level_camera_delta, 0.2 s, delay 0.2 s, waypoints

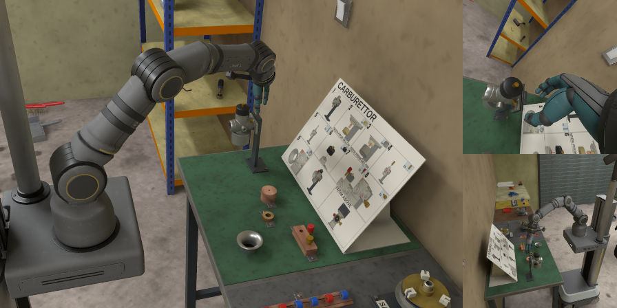R 124 666 1227, 4 100 -2, 28 1 96, 44, tips 13 11 104, 20 67 105, 5 67 106. Base. Camera 903, 4 56 82, 100 -6 0

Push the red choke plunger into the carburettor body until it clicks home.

R560550410496510490486t500507500i500492500m500492500 B500500500
